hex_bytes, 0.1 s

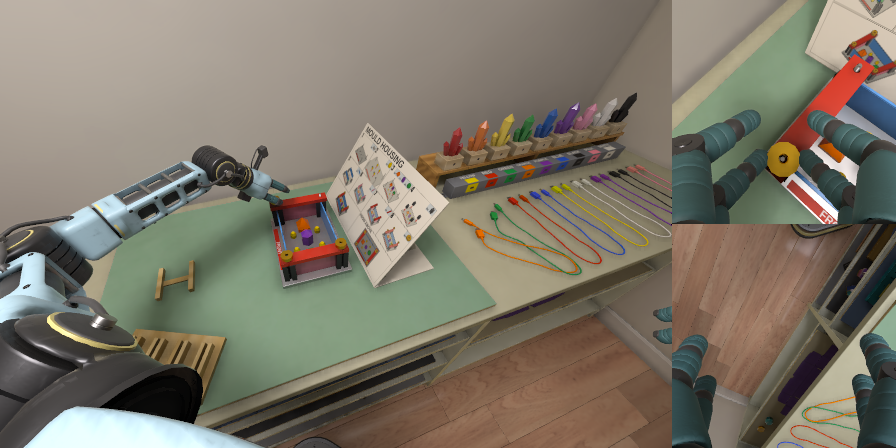R 473 329 104, 0 100 0, -76 0 65, 112, tips 19 -66 131, 19 66 131, -19 66 131, -19 -66 131. L -169 467 589, 35 76 55, 84 0 -54, 35, tips 19 25 131, 19 -26 132, -19 -20 133, -19 19 133. Base. Head 27 45. Camera 603, 0 71 71, 100 0 0

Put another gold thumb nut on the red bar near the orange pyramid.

8008008008008008000008008008008008008008008008008008008007FC7FB808800800800B0C800800800800800800800800800800800800800800800800800
